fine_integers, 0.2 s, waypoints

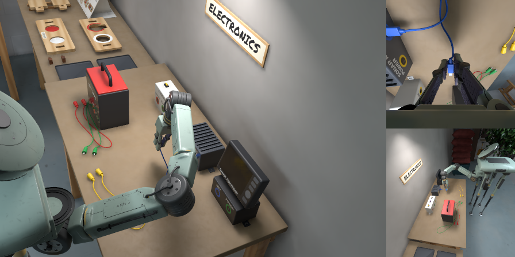R 669 271 118, -14 24 -96, -99 0 14, 13. Base. Camera 210 -703 1146, 39 64 -66, 89 -44 10
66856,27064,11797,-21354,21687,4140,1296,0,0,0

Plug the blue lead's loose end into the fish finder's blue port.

64194,14984,12797,-15362,26747,11319,0,24,-7,-1
